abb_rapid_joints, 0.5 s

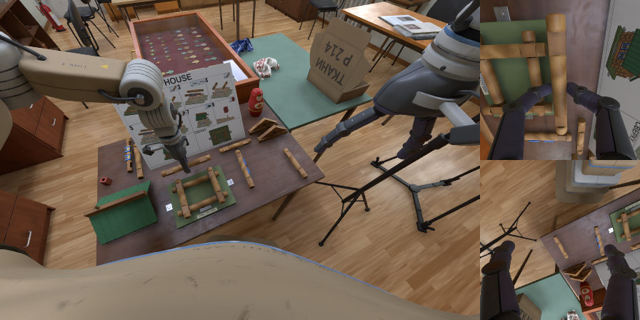R joints 146 29 -107 124 -71 45 96, 284 -198 340, 0 0 -100, 0 100 0, 126, tips 0 -74 146, 0 74 147. L joints 96 28 -111 104 -70 0 14, 374 222 80, 1 0 -100, 87 49 1, 16, tips 0 15 145, 0 -17 146. Torso joints 523. Base. Head 5 57. Camera 90 7 579, 54 5 -84, 9 -100 0
T_ROB_R: MoveAbsJ [146.0,28.9,-107.0,124.4,-70.8,45.3,96.2], vmax, fine, tool0;
T_ROB_R: g_MoveTo 126.1;
T_ROB_R: Set_thumb [0.0,-74.4,146.1];
T_ROB_R: Set_index [0.0,73.6,146.7];
T_ROB_L: MoveAbsJ [96.5,28.4,-111.3,104.2,-70.5,-0.4,14.3], vmax, fine, tool0;
T_ROB_L: g_MoveTo 15.6;
T_ROB_L: Set_thumb [0.0,15.3,145.4];
T_ROB_L: Set_index [0.0,-16.9,145.9];
Set_torso [523.5];
Set_base [0.0,0.0,0.0];
Set_head [5.0,57.0];

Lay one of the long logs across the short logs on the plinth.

T_ROB_R: MoveAbsJ [146.5,28.8,-107.0,123.9,-71.1,46.0,95.7], vmax, fine, tool0;
T_ROB_L: MoveAbsJ [97.3,23.9,-112.9,112.0,-68.9,-2.2,25.8], vmax, fine, tool0;
T_ROB_L: g_MoveTo 1.0;
T_ROB_L: Set_thumb [0.0,3.1,140.6];
T_ROB_L: Set_index [0.0,1.1,139.0];
Set_torso [519.7];
Set_base [0.1,0.0,0.0];
